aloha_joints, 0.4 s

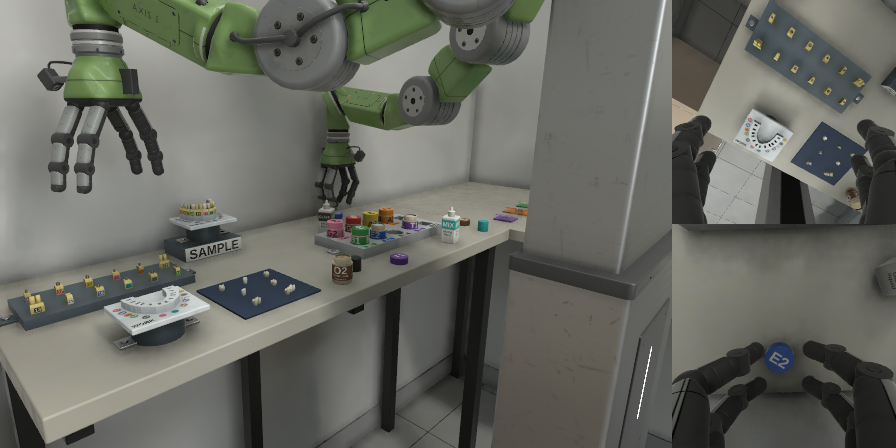R joints 9 30 7 59 140 119 41, 596 -278 53, 0 1 -100, 0 100 1, 34, tips 18 -25 146, 18 25 147, -18 25 147, -18 -25 147. L joints 26 -35 90 59 115 154 -150, 402 351 208, 0 0 -100, 52 -85 0, 126, tips 18 74 147, 18 -74 147, -18 -74 147, -18 74 147. Torso joints 831. Base. Camera -251 579 304, 68 -69 -26, -71 -71 1
[0.450, -0.603, 1.575, 1.035, 2.001, 2.693, -2.613, 1.00, 0.018, 0.074, 0.147, 0.018, -0.074, 0.147, -0.018, -0.074, 0.147, -0.018, 0.074, 0.147, 0.158, 0.518, 0.125, 1.038, 2.449, 2.069, 0.716, 0.27, 0.018, -0.025, 0.146, 0.018, 0.025, 0.147, -0.018, 0.025, 0.147, -0.018, -0.025, 0.147, 0.831, 0.000, 0.000, 0.000]

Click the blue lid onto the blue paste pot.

[0.450, -0.602, 1.575, 1.034, 2.001, 2.693, -2.613, 1.00, 0.018, 0.074, 0.147, 0.018, -0.074, 0.147, -0.018, -0.074, 0.147, -0.018, 0.074, 0.147, 0.166, 0.543, 0.103, 1.012, 2.480, 2.013, 0.738, 0.27, 0.018, -0.025, 0.146, 0.018, 0.025, 0.147, -0.018, 0.024, 0.147, -0.018, -0.024, 0.147, 0.831, 0.000, 0.000, 0.000]
